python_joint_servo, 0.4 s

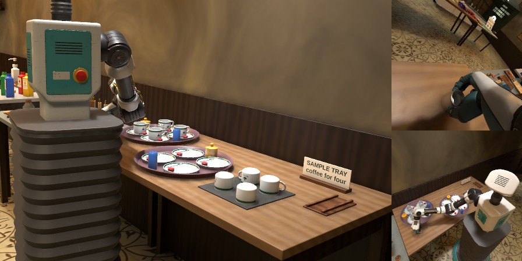R joints 31 24 77 53 -88 -57, 540 -319 849, 0 0 -100, 56 83 0, 34, tips 15 22 125, 23 70 125, 6 71 125, -10 40 65, -21 40 58. Torso joints 369. Base. Camera -1437 313 1320, 85 -49 -22, -49 -87 5
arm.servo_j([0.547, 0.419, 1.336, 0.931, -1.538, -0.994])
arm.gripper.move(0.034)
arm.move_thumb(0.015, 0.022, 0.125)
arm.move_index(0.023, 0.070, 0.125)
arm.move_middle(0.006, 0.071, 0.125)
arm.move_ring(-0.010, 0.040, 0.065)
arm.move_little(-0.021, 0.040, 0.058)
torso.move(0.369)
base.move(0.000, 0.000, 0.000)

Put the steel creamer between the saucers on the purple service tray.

arm.servo_j([0.565, 0.440, 1.409, 0.950, -1.599, -0.929])
arm.gripper.move(0.015)
arm.move_thumb(0.016, 0.037, 0.121)
arm.move_index(0.023, 0.062, 0.124)
arm.move_middle(0.006, 0.063, 0.123)
arm.move_ring(-0.010, 0.040, 0.061)
arm.move_little(-0.020, 0.041, 0.055)
